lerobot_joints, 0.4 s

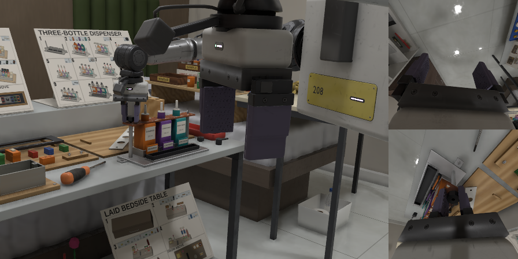R joints 42 86 -49 109 85 -85 -45, 401 -509 131, -1 0 -100, 93 -37 -1, 23. L joints 107 60 -95 102 100 -97 42, 506 348 295, 0 0 -100, 0 -100 0, 94. Torso joints 301. Base. Camera 719 740 400, -37 -90 -23, -93 38 4
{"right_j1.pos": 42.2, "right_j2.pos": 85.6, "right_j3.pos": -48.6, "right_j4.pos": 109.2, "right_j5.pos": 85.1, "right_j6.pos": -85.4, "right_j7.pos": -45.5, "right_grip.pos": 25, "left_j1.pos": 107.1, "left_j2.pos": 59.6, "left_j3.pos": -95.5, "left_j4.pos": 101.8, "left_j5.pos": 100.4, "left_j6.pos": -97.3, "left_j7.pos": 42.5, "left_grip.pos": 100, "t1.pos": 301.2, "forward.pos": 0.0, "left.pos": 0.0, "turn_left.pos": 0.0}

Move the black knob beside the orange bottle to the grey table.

{"right_j1.pos": 41.7, "right_j2.pos": 85.8, "right_j3.pos": -47.8, "right_j4.pos": 109.5, "right_j5.pos": 85.1, "right_j6.pos": -85.7, "right_j7.pos": -98.2, "right_grip.pos": 0, "left_j1.pos": 107.1, "left_j2.pos": 59.6, "left_j3.pos": -95.5, "left_j4.pos": 101.8, "left_j5.pos": 100.4, "left_j6.pos": -97.3, "left_j7.pos": 42.5, "left_grip.pos": 100, "t1.pos": 301.4, "forward.pos": 0.0, "left.pos": -0.1, "turn_left.pos": 0.0}
